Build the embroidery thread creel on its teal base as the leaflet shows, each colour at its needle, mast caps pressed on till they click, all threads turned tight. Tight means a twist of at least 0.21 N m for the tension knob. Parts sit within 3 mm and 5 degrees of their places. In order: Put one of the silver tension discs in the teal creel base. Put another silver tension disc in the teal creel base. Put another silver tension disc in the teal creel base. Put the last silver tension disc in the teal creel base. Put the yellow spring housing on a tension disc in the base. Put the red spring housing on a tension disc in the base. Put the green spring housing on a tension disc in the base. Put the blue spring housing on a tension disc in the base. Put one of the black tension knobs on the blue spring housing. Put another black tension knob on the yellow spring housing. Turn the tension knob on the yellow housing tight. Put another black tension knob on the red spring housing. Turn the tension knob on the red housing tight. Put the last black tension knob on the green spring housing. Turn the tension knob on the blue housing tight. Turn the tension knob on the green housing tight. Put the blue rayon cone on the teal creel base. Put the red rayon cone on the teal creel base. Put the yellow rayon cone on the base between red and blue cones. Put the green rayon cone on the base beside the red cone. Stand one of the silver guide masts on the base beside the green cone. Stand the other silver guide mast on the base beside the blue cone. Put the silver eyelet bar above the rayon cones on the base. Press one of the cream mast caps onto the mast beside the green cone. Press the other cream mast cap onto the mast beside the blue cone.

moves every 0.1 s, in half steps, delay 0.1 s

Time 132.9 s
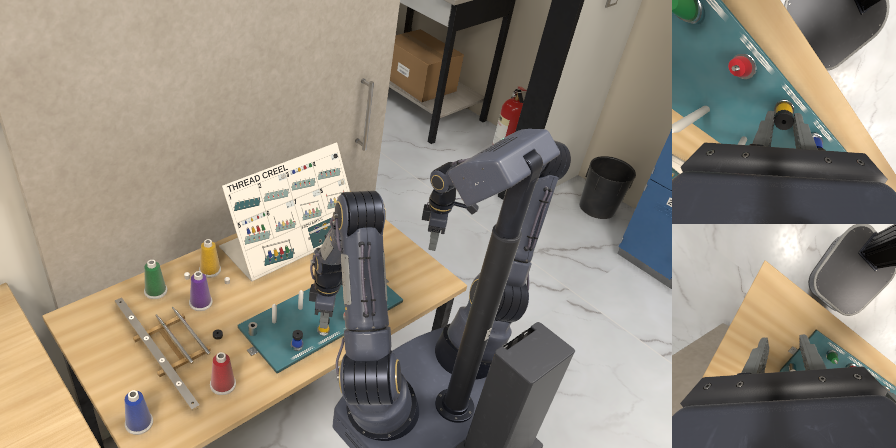C540 R586818613500600500480500402044e628711568 L510846558500600501477501403027e523720520

L497500497500606500500
L497500497500608500500
L499500499500610500500
L499500499500610500500
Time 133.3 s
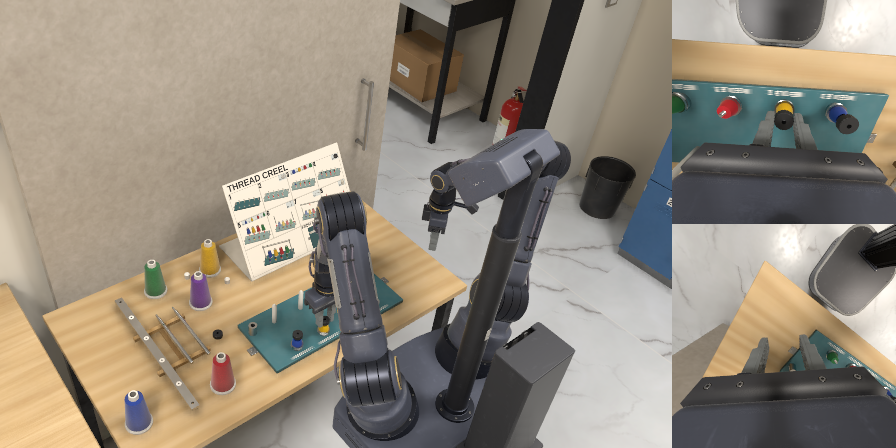C540 R586818613500600500480500402044e628711568 L510847558501600500414501449027e513720518

L500500497500606500500
L500500497500606500500
L500500497500606500500
L500500497500606500500
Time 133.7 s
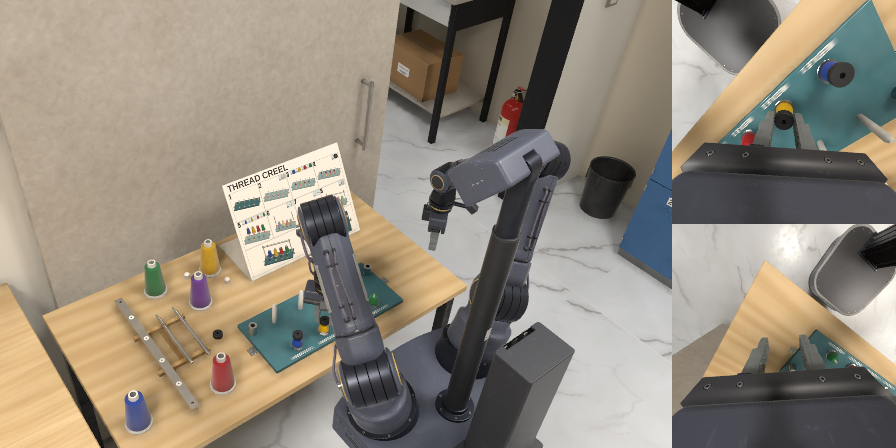C540 R586818613500600500480500402044e628711568 L510847558501600500403501526027e503722516

L500500497500608500500
L500500497500606500500
L500500497500608500500
L500500497500608500500
